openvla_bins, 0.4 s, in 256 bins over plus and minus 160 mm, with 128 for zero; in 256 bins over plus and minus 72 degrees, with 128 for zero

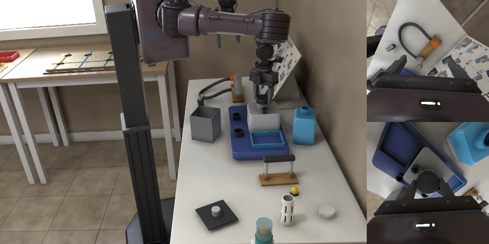R 326 -97 1554, 8 87 48, 66 32 -68, 58. L 228 -402 1924, 9 87 49, 85 -32 42, 110. Base. Camera 872, -8 -87 -49

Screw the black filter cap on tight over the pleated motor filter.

128 128 128 132 165 149 157 128 128 128 128 128 128 255 128 128 128
